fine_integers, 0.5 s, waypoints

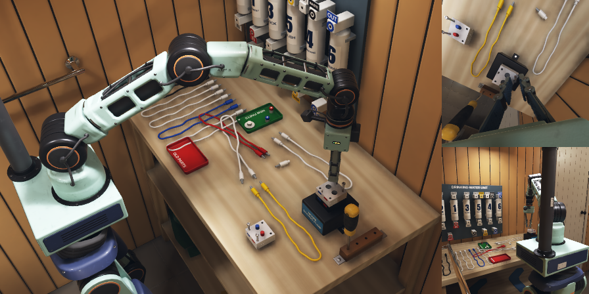R 617 -281 1001, 0 1 -100, 70 71 1, 20. Base. Camera -32 -977 2037, 31 64 -70, 86 -50 -9
61678,-28130,100097,-11947,-29037,-114,1991,0,0,0

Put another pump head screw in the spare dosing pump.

60593,-28095,102065,-11938,-29028,-48,1969,-2,-16,0
